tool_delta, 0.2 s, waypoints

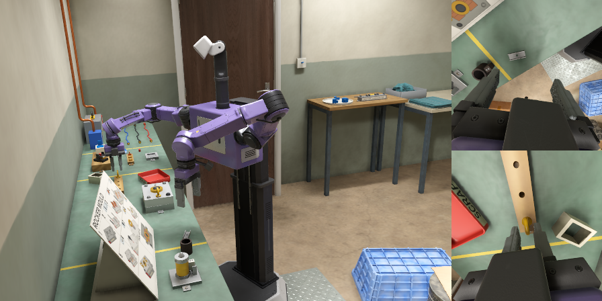R -574 677 1886, 0 100 0, -96 0 -29, 26. L -161 613 1352, 0 100 0, 48 0 88, 94. Base. Camera 755, -1 31 95, 100 4 0

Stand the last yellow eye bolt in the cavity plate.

R499500523500500501500 L500500500500500500501 B500500500
